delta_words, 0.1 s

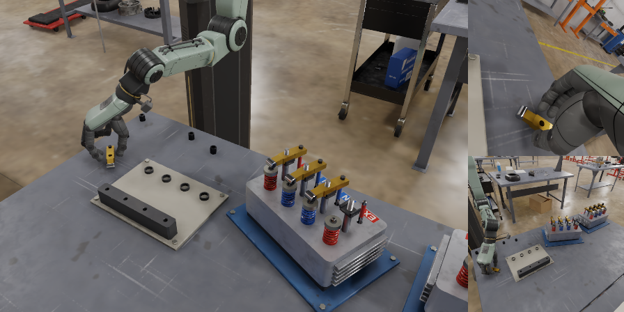R -342 676 903, -3 100 -1, -97 -3 -24, 32, tips 20 31 149, 31 82 150, 8 82 150, -13 48 79. Base. Camera 703, 0 61 79, 100 1 0

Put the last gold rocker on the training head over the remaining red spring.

R down 7 open 1t500500500m500500500r500500500 B500500500
